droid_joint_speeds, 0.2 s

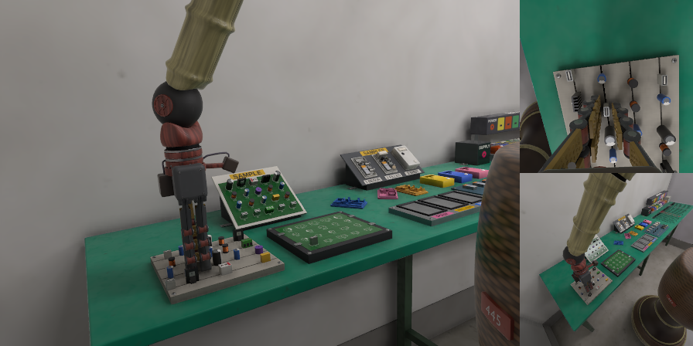R joints 19 36 32 79 0 32 -44, 612 -204 835, 0 0 -100, 42 -91 0, 17. Torso joints 287. Base. Camera 438 401 1111, 8 -98 -20, -100 -6 -7

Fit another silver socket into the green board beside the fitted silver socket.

[0.00, 0.01, 0.00, -0.01, 0.00, 0.00, 0.00, 1.00, 0.000, 0.000, 0.000, 0.00]
